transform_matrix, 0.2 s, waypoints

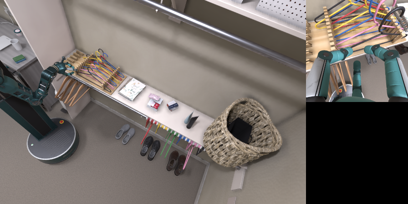R 159 456 1173, 14 76 -63, 83 -44 -34, 33, tips 0 -20 152, 23 14 152, -23 13 153. Base. Camera 1189 -24 2320, -24 50 -83, 78 61 14
matrix: 0.537 0.832 0.143 0.159 0.475 -0.438 0.763 0.456 0.698 -0.342 -0.630 1.173; gripper: 0.033; thumb: 0.000 -0.020 0.152; index: 0.023 0.014 0.152; middle: -0.023 0.013 0.153
base: 0.000 0.000 0.000

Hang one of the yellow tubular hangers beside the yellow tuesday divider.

matrix: 0.537 0.831 0.143 0.159 0.475 -0.438 0.763 0.456 0.697 -0.342 -0.630 1.173; thumb: 0.000 -0.019 0.152; middle: -0.024 0.013 0.153
base: -0.023 0.000 -0.002
